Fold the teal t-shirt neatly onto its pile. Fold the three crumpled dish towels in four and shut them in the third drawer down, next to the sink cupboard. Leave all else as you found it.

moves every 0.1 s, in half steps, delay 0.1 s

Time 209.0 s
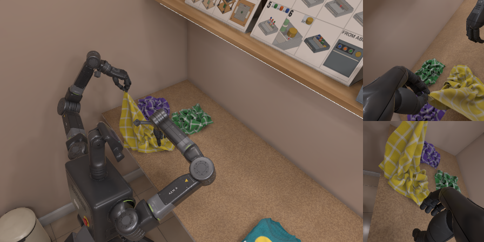C542 R466762506501599486495514599042t515519624i521575625m504575625r488576622l472578609e514725426 L417729570509600501401509487000t514451621i522442626m504445625r488448622l473447609e345743550

hold
hold
hold
hold
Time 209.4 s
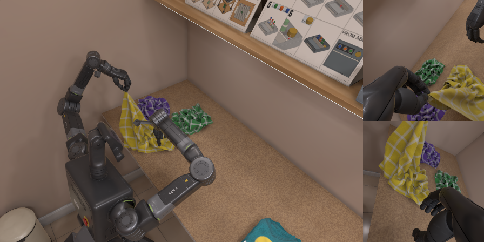C542 R466762506501599486495514599042t515519624i521575625m504575625r488576622l472578609e514725426 L417729570509600501401509487000t514450621i522442626m504445625r488448622l473447609e345743550

hold
hold
hold
hold
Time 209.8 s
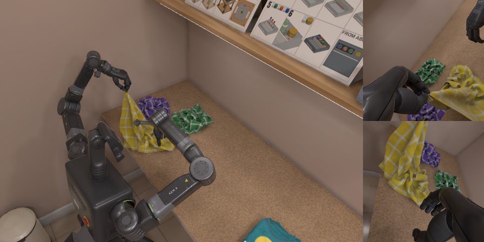C542 R466762506501599486495514599042t515519624i521575625m504575625r488576622l472578609e514725426 L417729570509600501401509487000t514450620i522442626m504445625r488448622l473447609e345743550

hold
hold
hold
hold
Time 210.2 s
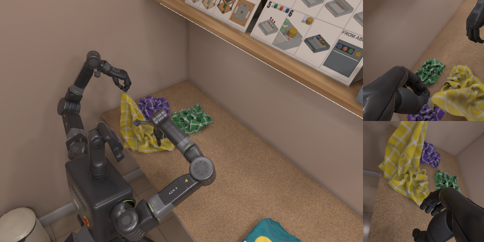C542 R466761506501599486495514599042t515519624i521575625m504575625r488576622l472578609e514725426 L417729570509600501401509487000t515450621i521445625m504445625r488448622l473447609e345743550

hold
Lt501508504i500501501m500501501r500502500l500502500
Lt501506504i500504501m500504501r500501500l500501500
R484502498 Li499506500
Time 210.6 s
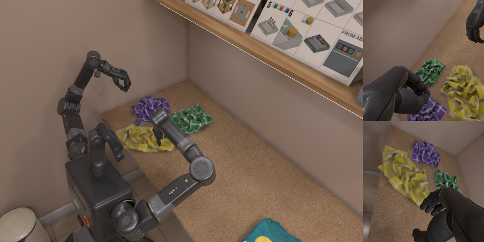C542 R466762506501599486495514599042t515519624i521575625m504575625r488576622l472578609e514725426 L417729570509600501401509486000t514454623i522444626m504446625r488449622l472448609e345743550

R456508500504500502500 Lt501497499i499505498m500502499l500499500
R435514504506502505500 Lt501497499i499504498m500501499
R456510502506502505500 Li500503499m500501499
Lt501496499i500502499
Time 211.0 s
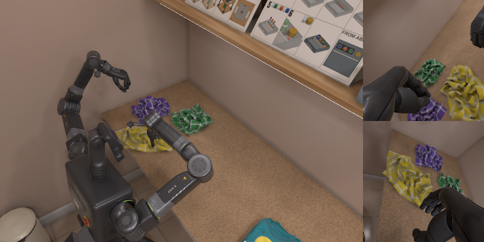C542 R456764507499599489495511599042t515519624i521575625m504575625r488576622l472578609e512725430 L417729570509600501401509487000t514458625i521449626m504448625r488450622l472447609e345743550

hold
R500498496
hold
Lm500501500
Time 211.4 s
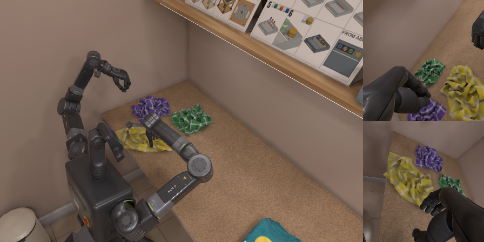C542 R456764507498599490495510599042t515519624i521575625m504575625r488576622l472578609e512725430 L418729570509600501401509487000t514458625i521450625m504448625r488450622l472447609e345743550

Li500500499
Lt501496499
hold
Li501500500
Lt501497499
Li500499500
Lt501498499i500499500
hold
Lt501497499
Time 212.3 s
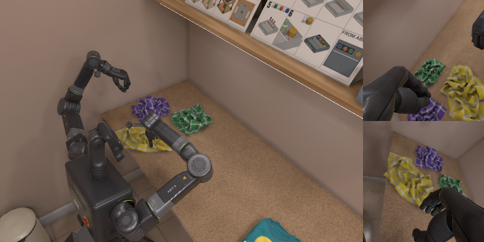C542 R455764507498599490495510599042t515519624i521575625m504575625r488576622l472578609e512725430 L417729570509600501401509486000t514459625i522450625m504449625r488450622l472447609e345743550

hold
R500498498t500499500i500501500m500501500r500501500l500501500 L500498498i500497501
R507498511502506500500 L510510501500498500500t500498499i500498500r500499500l500499500
R518500526504512500500i500501500 L524528504498498502500t500499499i500498500m500499500r500498500
R523500536504516502500m500501500 L534540505496496502500t500507500i500497499m500494500r500493500l500494500
R524502541504516502500t500499501i500501500r500501500 L537542508496496502500t500501500i500496500m500498500r500498500l500498500
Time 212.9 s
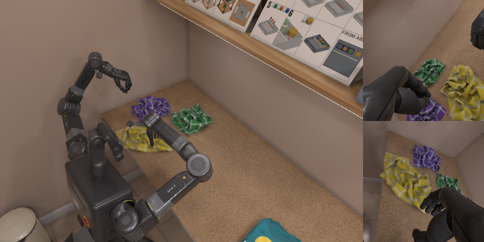C542 R457764510497600491500509600043t515518624i521576625m504576625r488577622l472579609e511725431 L420732570508600501401508486000t514459624i521449626m504449625r488449622l473446609e345744551

R528504543506518501500 L539546510496496502500t501506500i500490501m500494500r500494500l500494500
R530506545508522501500t500499500m500501500l500501500 L543552508496494500500t501501500i500495500m500498500r500498500l500498500
R533508551508524503500 L549558509496494500500t501507500i500493500m500493500r500493500l500493500
R535512556508524503500e484504523 L551560513496494502500t500501500i500500499m500499500r500498500l500498500
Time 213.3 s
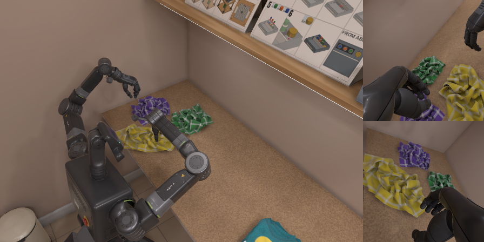C542 R463766520495600495514506599045t515517625i521577625m504577625r488577622l472579609e510727435 L429743573507600497402506482007t515464624i521441626m504443625r488443622l473441609e346746551

R537516558508526503500 L555564513496494502500t500506500i500495500m500494500r500494500l500494500
R537516558508528503500 L557566514496494502500t500501500i500499500m500498500r500498500l500498500
R535520556506524503500 L555566513496494502500t500506500i500494500m500493500r500494500l500493500
R535520556506520503500 L555564511494494501500t500501500i500499500m500499500r500499500l500499500
